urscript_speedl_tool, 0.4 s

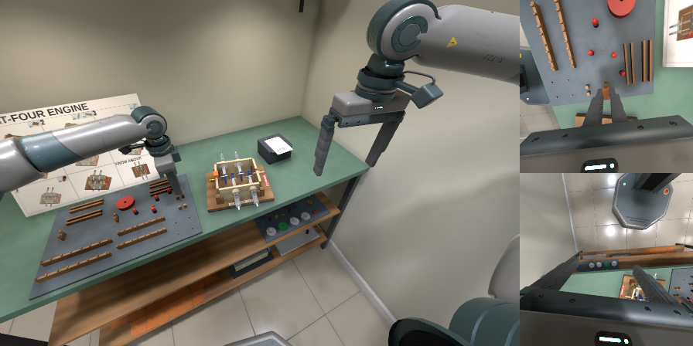R 202 302 350, 0 100 0, -97 0 -23, 128. L -290 514 464, 0 100 0, -44 0 90, 15. Base. Head -13 43. Camera 575, 0 69 73, 100 0 0

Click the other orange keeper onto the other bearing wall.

speedl(in_tool([0.000, 0.000, 0.000, 0.00, 0.00, 0.00]), a=5) # right
rq_move(0) # right
speedl(in_tool([-0.097, -0.021, -0.109, -0.01, 0.00, -0.46]), a=5) # left
rq_move(255) # left
set_base([0.000, 0.000, 0.000])
set_head([0.00, 0.00])
